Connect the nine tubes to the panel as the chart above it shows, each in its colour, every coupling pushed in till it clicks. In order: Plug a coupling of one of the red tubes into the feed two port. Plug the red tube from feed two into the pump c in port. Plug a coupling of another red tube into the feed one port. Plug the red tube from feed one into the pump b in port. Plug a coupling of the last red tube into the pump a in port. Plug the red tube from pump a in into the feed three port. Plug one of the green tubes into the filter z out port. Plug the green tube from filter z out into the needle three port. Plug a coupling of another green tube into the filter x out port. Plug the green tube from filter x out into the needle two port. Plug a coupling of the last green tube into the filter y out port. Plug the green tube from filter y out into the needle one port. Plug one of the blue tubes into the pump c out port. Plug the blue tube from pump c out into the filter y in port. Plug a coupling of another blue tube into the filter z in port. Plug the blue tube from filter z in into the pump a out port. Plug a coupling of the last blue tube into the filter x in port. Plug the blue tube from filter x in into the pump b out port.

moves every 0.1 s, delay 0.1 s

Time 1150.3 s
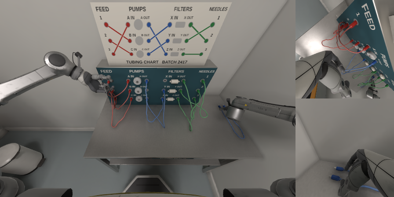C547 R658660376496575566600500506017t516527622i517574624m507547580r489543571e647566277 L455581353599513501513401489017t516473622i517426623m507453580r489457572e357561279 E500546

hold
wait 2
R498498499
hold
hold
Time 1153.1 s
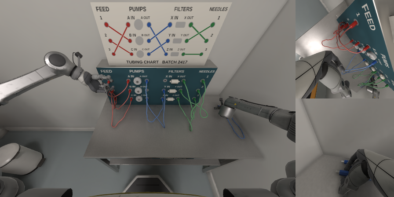C547 R657670386495575566600500507011t517531622i518569624m507547580r489544571e639577286 L455581353599513501513401489017t516473622i517426623m507453580r489457572e357561279 E500546

Ri500495500r500500501
Rt500504500i500495500
Rt501504500i501495500
Rt500500501i500499499
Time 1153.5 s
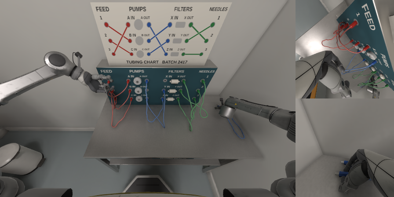C547 R657670386495575566600500507004t517535622i518565624m507547580r489543571e639577286 L455581353599513501513401489017t516473622i517426623m507453580r489457572e357561279 E500546

Rt501510497i502489495m500500498r500500499
Rt502519492i504480489m500500496r500500497
Rt503526489i505475485r500500497
Rt503525489m500500497r500500497
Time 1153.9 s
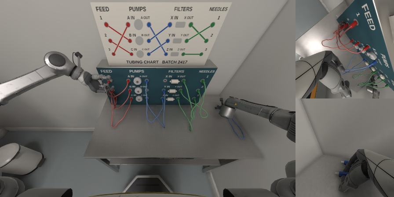C547 R657671386495575566600500507002t517537622i519562623m507547577r489544568e639577286 L455581353599513501513401489017t516473622i517426623m507453580r489457572e357561279 E500546

R500499498t503525489m500500497r500500497
R500496498t503525489m500500497r500500497
R499491497500500501500t502523491i504479488m500500497r500501497
R497479494499501505500t502517494i503484492m500500497r500501497
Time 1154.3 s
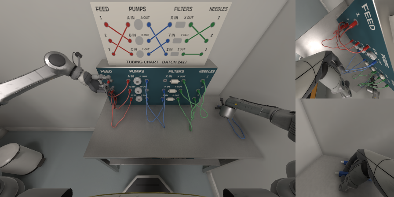C547 R657670386495575566600500507001t517537622i519562623m507547573r489544565e639576285 L455581353599513501513401489017t516473622i517426623m507453580r489457572e357561279 E500546

R496468490499502509500t501512496i502489495m500500497r500501497
R493458485498502514500t501512496i500488494m500500497r500501497
R492452480498501517500t501515494i497485492m500501497
R490448476498497520500t502518493i501482490r500501499
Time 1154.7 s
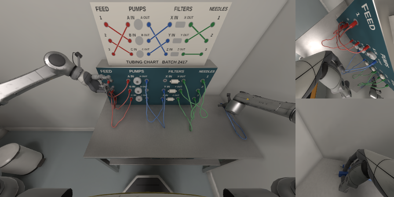C547 R655656381486575564599515504002t517537622i520563623m507547569r489545561e645566280 L455581353599513501513401489017t516473622i517426623m507453580r489457572e357561279 E500546

R488448472498494522500t502521492i504480489m500501499r500501499
R487446470499492523500t503523490i505478487
R486444469500490523500t503525489i503476485
R486443469500489523500t503525489
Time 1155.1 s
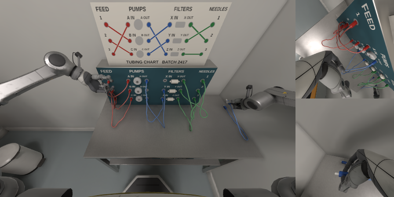C547 R648632368456567560588547511002t517537622i519562623m507548568r489546560e653543260 L455581353599513501513401489017t516473622i517426623m507453580r489457572e357561279 E500546

R485444469501488522500t503525489
R480444470501485519500t503525489
R476445470501483516500t503525489
R472446470501482515500t503525489
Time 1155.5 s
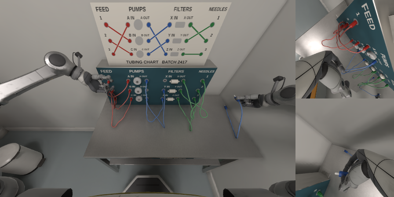C547 R640612357433555550571566523002t518537622i519562623m507548568r489546560e654533248 L455581353599513501513401489017t516473622i517426623m507453580r489457572e357561279 E500546

R470447469501481514500t503525489
R468448469500481514500t503525489
R467449469500481513500t503525489
R462454471499482512500t503525489e493484486
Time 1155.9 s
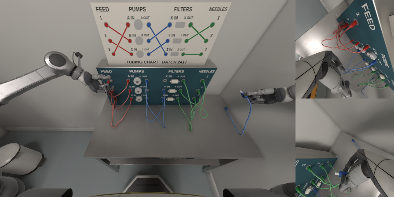C547 R627591343414541531550578538002t518537622i520562623m507548568r489546560e651518237 L455581353599513501513401489017t516473622i517426623m507453580r489457572e357561280 E500546

R458459472498484512500t503525489
R453464474497485511500t503525489
R450468475497486510500t503525489
R448469475497486510500t503525489
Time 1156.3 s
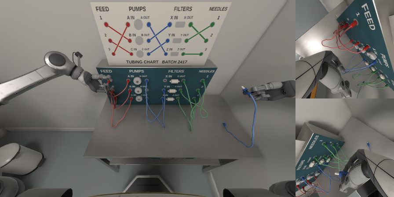C546 R609574331404528510529585543002t518537622i520562623m507548568r489546560e647511231 L455581353599513501513401489017t516473622i517426623m507453580r489457572e357561280 E500546

R448470476496487509500t503525489
R448473479496489508500t503525489
R448479484497491507500t503525489
R446485490497495505500t503525489
